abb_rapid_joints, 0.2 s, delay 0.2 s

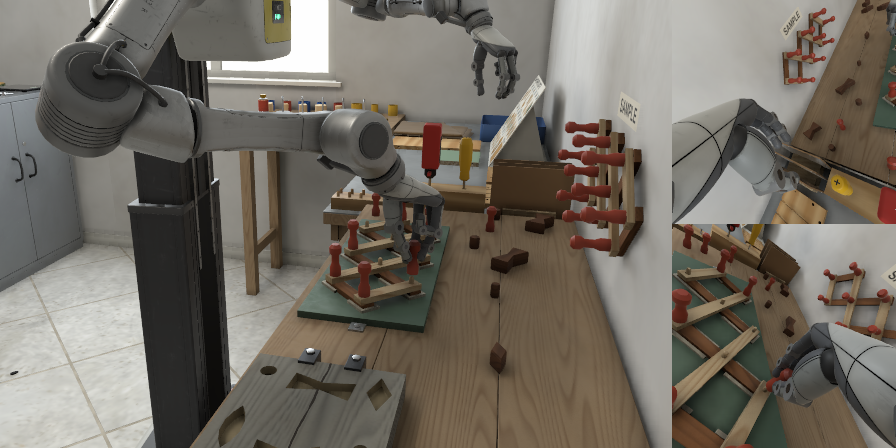R joints -13 60 -28 130 38 -42 0, 404 -309 916, 8 0 -100, 70 71 6, 4, tips 17 39 134, 26 59 135, 7 61 135, -11 45 63. L joints 39 73 -47 128 64 -54 19, 562 248 1108, 0 0 -100, -71 71 0, 46, tips 13 -20 134, 26 -82 135, 6 -81 135, -11 -43 71. Torso joints 894. Camera 413 -1218 1275, -14 94 -33, 99 14 0
T_ROB_R: MoveAbsJ [-12.6,60.2,-28.2,130.2,38.0,-41.7,0.1], vmax, fine, tool0;
T_ROB_R: g_MoveTo 4.4;
T_ROB_R: Set_thumb [16.8,39.5,133.8];
T_ROB_R: Set_index [25.6,59.1,135.3];
T_ROB_R: Set_middle [6.9,61.0,135.2];
T_ROB_R: Set_ring [-10.7,45.4,63.1];
T_ROB_L: MoveAbsJ [38.8,72.5,-47.0,128.3,64.5,-53.6,19.2], vmax, fine, tool0;
T_ROB_L: g_MoveTo 45.7;
T_ROB_L: Set_thumb [13.5,-19.6,134.0];
T_ROB_L: Set_index [25.6,-81.7,135.1];
T_ROB_L: Set_middle [6.4,-81.3,135.3];
T_ROB_L: Set_ring [-10.8,-43.5,71.3];
Set_torso [894.0];

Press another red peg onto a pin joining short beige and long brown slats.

T_ROB_R: MoveAbsJ [-12.7,59.8,-28.7,128.8,38.6,-40.0,-1.0], vmax, fine, tool0;
T_ROB_R: g_MoveTo 0.0;
T_ROB_R: Set_thumb [15.6,46.6,132.0];
T_ROB_R: Set_index [24.9,55.9,134.4];
T_ROB_R: Set_middle [6.0,56.0,133.1];
T_ROB_R: Set_ring [-10.7,46.4,61.1];
T_ROB_L: g_MoveTo 45.5;
T_ROB_L: Set_thumb [13.4,-19.8,134.0];
T_ROB_L: Set_index [25.6,-81.9,135.2];
T_ROB_L: Set_middle [6.4,-81.1,135.2];
T_ROB_L: Set_ring [-10.8,-43.5,70.6];
